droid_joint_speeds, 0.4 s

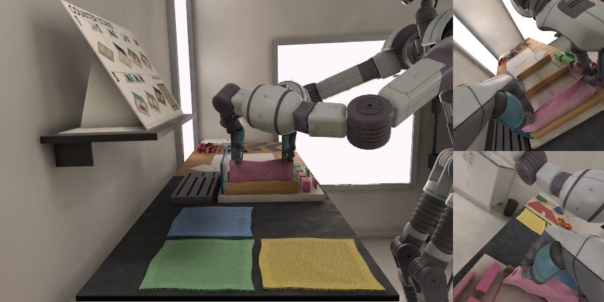R joints 80 30 -77 104 82 -59 -23, 588 103 163, 0 1 -100, 0 100 1, 0, tips 21 41 154, 31 61 154, 6 63 155. L joints 72 30 -50 75 87 -81 -58, 775 106 166, 1 0 -100, 0 100 0, 0, tips 22 -49 154, 29 -69 154, 6 -65 154. Torso joints 527. Base. Camera 724 1413 434, 7 -98 -18, -100 -6 -4

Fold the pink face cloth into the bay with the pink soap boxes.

[-0.03, 0.03, 0.00, 0.00, 0.00, 0.02, -0.04, 1.00, 0.000, 0.000, 0.000, 0.000, 0.000, 0.000, 0.000, 0.000, 0.000, -0.02, -0.03, -0.01, -0.03, -0.03, 0.03, -0.01, 1.00, 0.000, 0.000, 0.000, 0.000, 0.000, 0.000, 0.000, 0.000, 0.000, 0.000, 0.000, 0.000, 0.000]
